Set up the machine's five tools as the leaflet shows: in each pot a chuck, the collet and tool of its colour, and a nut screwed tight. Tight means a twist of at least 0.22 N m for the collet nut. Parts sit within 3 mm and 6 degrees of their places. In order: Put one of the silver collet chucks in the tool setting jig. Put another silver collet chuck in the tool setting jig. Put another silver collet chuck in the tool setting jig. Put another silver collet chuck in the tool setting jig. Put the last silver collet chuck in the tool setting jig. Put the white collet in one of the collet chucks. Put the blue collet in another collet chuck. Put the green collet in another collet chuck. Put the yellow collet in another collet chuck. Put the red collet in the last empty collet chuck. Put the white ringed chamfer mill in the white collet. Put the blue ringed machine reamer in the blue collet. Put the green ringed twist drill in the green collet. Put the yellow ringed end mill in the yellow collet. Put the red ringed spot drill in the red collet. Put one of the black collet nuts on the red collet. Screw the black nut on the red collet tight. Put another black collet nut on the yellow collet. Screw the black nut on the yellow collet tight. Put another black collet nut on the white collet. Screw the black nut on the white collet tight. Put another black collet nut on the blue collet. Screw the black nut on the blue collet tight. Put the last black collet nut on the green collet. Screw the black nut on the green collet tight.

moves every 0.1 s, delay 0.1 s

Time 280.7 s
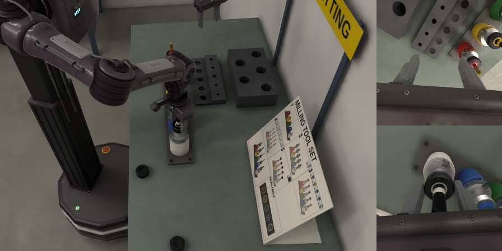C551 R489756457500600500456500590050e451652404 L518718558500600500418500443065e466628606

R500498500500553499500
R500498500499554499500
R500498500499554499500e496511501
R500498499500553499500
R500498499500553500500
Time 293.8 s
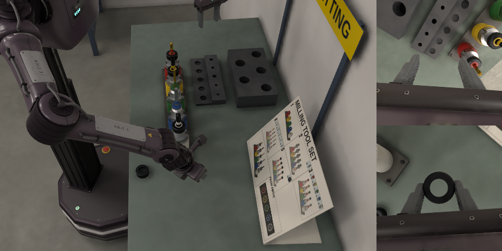C551 R506758410531589534574500432049e424650377 L518718558500600500418500443065e466628606

hold
B500500499
B496505496
B489514489
B480525481
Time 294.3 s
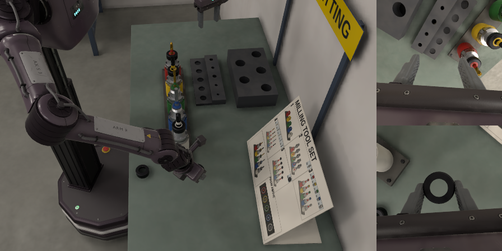C551 R504759410531589534572501431049e420650379 L518718558500600500417500445065e466628608

B473534475
B468541470
B465546466
B463549463
B462549463
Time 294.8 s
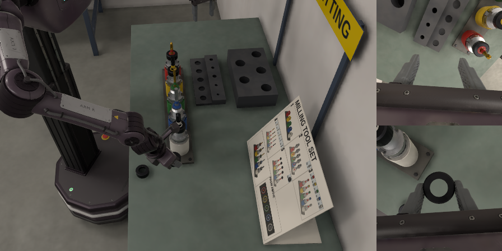C551 R481758425536589529564500423049e395650403 L513718570501600500411500455065e468628625

R501500499 B464547464
B467542467
B472536472
B478528479
B485520485
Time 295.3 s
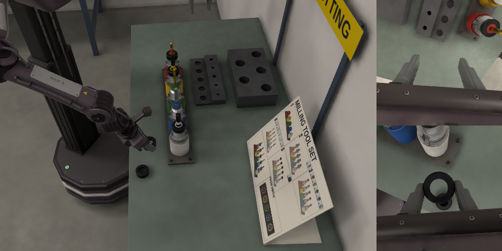C551 R462758441539589525554500416049e374651428 L510718581500600500406500465065e472628640

B492510492
hold
hold
hold
hold
